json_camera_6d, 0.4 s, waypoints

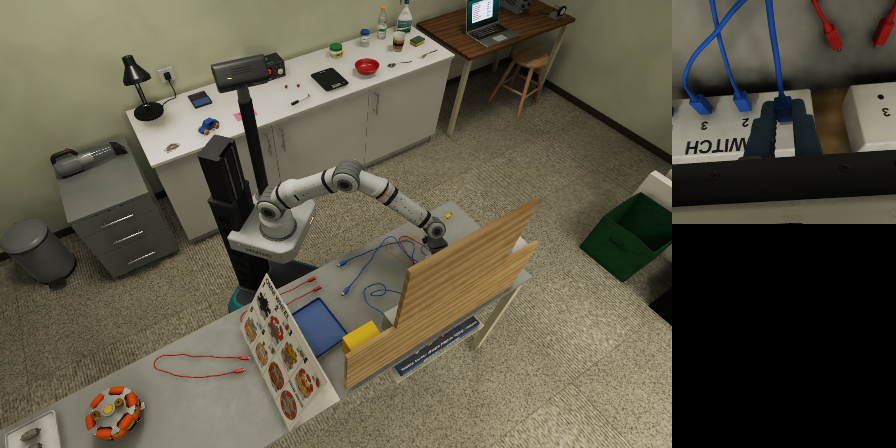R 425 212 1589, 29 89 36, 85 -41 32, 14. Base. Camera 1481, -1 -62 -78
{"arm": {"position": [0.425, 0.212, 1.589], "rotation": [-0.429, -0.212, 0.878, 0.855, -0.410, 0.319], "gripper": 0.014}, "base": [0.000, 0.000, 0.000]}

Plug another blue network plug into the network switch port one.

{"arm": {"position": [0.434, 0.243, 1.607], "rotation": [-0.424, -0.190, 0.886, 0.855, -0.407, 0.322], "gripper": 0.000}, "base": [0.000, 0.000, -0.001]}
